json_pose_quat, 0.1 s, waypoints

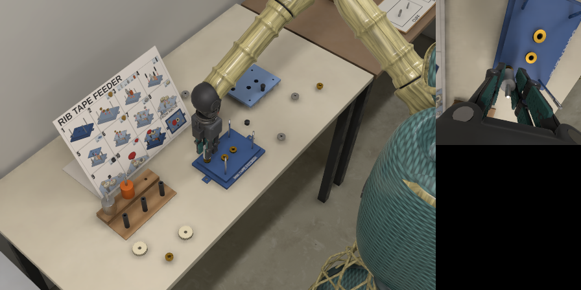R 689 13 86, 0 0 -100, -97 23 0, 21. Base. Camera 154 985 1486, 28 -56 -78, -89 -46 0
{"arm": {"position": [0.689, 0.013, 0.086], "rotation": [0.000, 0.621, -0.784, 0.000], "gripper": 0.021}, "base": [0.000, 0.000, 0.000]}

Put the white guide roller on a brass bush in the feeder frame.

{"arm": {"position": [0.689, 0.013, 0.081], "rotation": [-0.001, 0.619, -0.786, -0.001], "gripper": 0.009}, "base": [0.000, 0.000, 0.001]}
